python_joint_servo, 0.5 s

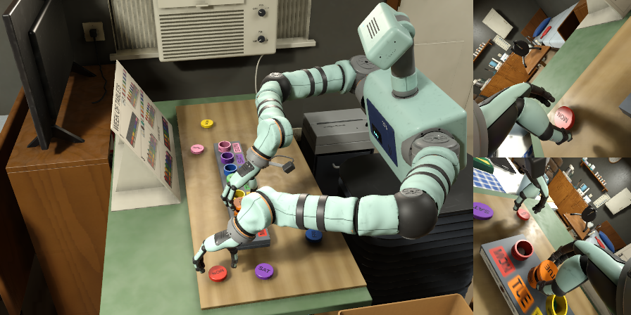R joints 109 15 -69 74 86 -96 98, 573 153 75, -1 1 -100, 97 26 0, 37, tips 13 15 105, 18 64 105, 3 64 105. L joints 103 79 -91 90 96 -54 50, 659 324 47, 0 0 -100, -100 9 0, 58, tips 13 -4 105, 18 -75 106, 4 -75 105. Torso joints 137. Base. Camera 734 1069 871, -13 -81 -57, -99 17 -1
right.servo_j([1.907, 0.268, -1.203, 1.298, 1.499, -1.673, 1.704])
right.gripper.move(0.037)
right.move_thumb(0.013, 0.015, 0.105)
right.move_index(0.018, 0.064, 0.105)
right.move_middle(0.003, 0.064, 0.105)
left.servo_j([1.797, 1.384, -1.580, 1.568, 1.683, -0.943, 0.869])
left.gripper.move(0.058)
left.move_thumb(0.013, -0.004, 0.105)
left.move_index(0.018, -0.075, 0.106)
left.move_middle(0.004, -0.075, 0.105)
torso.move(0.137)
base.move(0.000, 0.000, 0.000)

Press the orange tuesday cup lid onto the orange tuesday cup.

right.servo_j([1.876, 0.262, -1.201, 1.283, 1.505, -1.653, 1.695])
right.gripper.move(0.021)
right.move_thumb(0.014, 0.035, 0.100)
right.move_index(0.017, 0.050, 0.102)
right.move_middle(0.003, 0.056, 0.104)
left.gripper.move(0.059)
left.move_thumb(0.013, -0.003, 0.105)
